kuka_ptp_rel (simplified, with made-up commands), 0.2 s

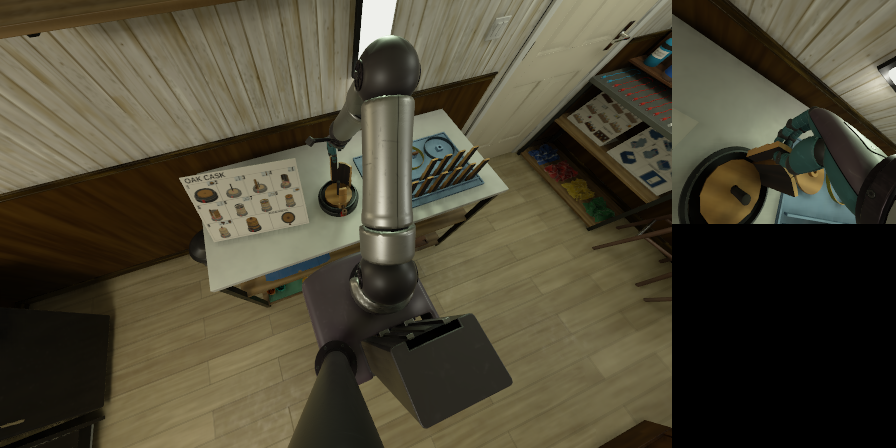R joints 16 49 8 96 -59 7 52, 614 -86 198, -10 -2 -99, 98 -15 -10, 7, tips 15 35 125, 24 57 125, 6 57 125, -10 42 58, -22 41 52. Torso joints 875. Base. Camera 1 131 919, 41 -15 -90, -35 -94 0

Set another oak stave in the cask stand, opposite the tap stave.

PTP_REL {A1 -0.39, A2 0.58, A3 -0.47, A4 -0.45, A5 -0.02, A6 -0.28, A7 0.23}
GRIP(0.0)
